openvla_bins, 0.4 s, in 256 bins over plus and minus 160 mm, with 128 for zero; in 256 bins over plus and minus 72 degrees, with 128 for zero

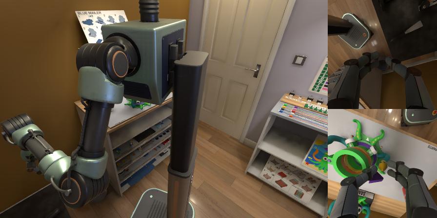R -257 -114 1337, 1 80 60, -37 56 -74, 21, tips 0 -20 145, 12 19 147, -12 19 147. L -471 253 673, 3 84 55, -93 22 -29, 13, tips 0 16 145, 12 -15 147, -12 -15 147. Base. Camera 1625, 1 -84 -54

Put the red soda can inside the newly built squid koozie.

128 114 120 128 128 128 44 128 128 128 128 128 128 128 128 128 128 128 128 128 128 128 27 128 128 128 128 128 128 128 128 128 128 128 128
